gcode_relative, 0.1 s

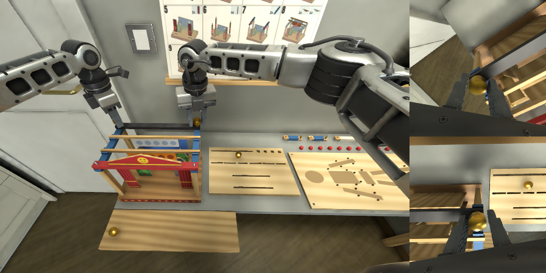R 517 -32 242, 0 0 -100, 7 -100 0, 32. L 555 236 242, 0 0 -100, -81 -58 0, 32. Base. Head -7 47. Camera 119 -10 596, 68 -8 -73, -12 -99 0

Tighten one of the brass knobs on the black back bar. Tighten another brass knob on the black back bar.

T1 G91 G1 X-0.3 Y-0.6 Z0.1 A0.0 B0.0 C11.6 S31.9
T2 G91 G1 X0.4 Y-0.1 Z0.1 A0.0 B-0.1 C11.5 S31.9
